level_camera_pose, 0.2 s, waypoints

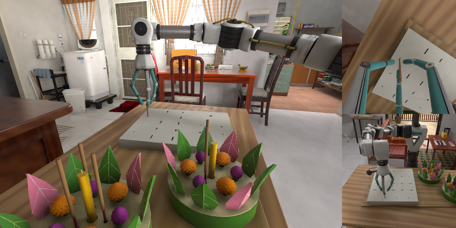R -108 219 730, 0 100 0, 98 0 -19, 28, tips 0 -20 200, 18 10 200, -18 10 200. Camera 1105, 0 35 94, 100 0 0
R473555432500600500598500481028t500500500i500500500m500500500

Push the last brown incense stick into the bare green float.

R473560433500600500598500482028
